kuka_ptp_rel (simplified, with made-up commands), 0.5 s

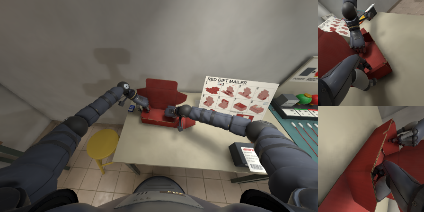R joints 55 33 -85 86 40 -38 -16, 580 -91 786, 44 -23 -87, 27 95 -12, 0, tips 20 33 107, 20 48 105, 6 46 63, -10 44 56, -22 42 50. L joints 54 23 -57 58 90 -76 -77, 578 108 839, 0 -1 -100, 14 99 -1, 15, tips 15 -28 124, 15 -69 125, 6 -47 63, -10 -43 56, -22 -42 51. Torso joints 735. Base. Head 0 50. Camera 122 0 1442, 64 0 -76, 0 -100 0

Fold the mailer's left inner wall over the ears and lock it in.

R: PTP_REL {A1 -0.20, A2 -0.05, A3 -0.06, A4 -0.37, A5 0.00, A6 0.40, A7 -0.14}
L: PTP_REL {A1 1.42, A2 1.19, A3 -3.33, A4 5.67, A5 -6.77, A6 0.79, A7 10.95}
L: GRIP(34.2)
L: SET_thumb({thumb_x -0.3, thumb_y 12.3, thumb_z 0.1})
L: SET_index({index_x -1.1, index_y -21.2, index_z 1.4})
L: SET_middle({middle_x 0.0, middle_y 3.2, middle_z 9.2})
L: SET_ring({ring_x 0.2, ring_y 2.0, ring_z 7.5})
L: SET_little({little_x -0.5, little_y 0.6, little_z 4.8})
